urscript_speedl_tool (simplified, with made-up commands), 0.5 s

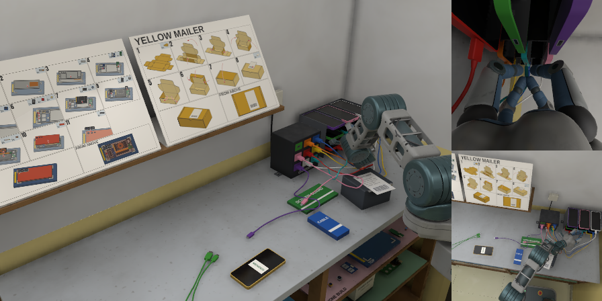R 503 760 1553, 22 15 96, 71 -70 -5, 12, tips 0 -22 157, 22 0 157, 0 9 155, -10 0 157. Base. Camera 854, -1 47 88, 100 1 0

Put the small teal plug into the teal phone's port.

speedl(in_tool([0.004, -0.003, 0.004, 0.00, 0.00, 0.00]), a=5)
rq_move(255)
set_thumb([0.000, 0.000, 0.000])
set_index([0.000, 0.000, 0.000])
set_middle([0.000, 0.000, 0.000])
set_ring([0.000, 0.000, 0.000])
set_base([0.000, 0.000, 0.000])
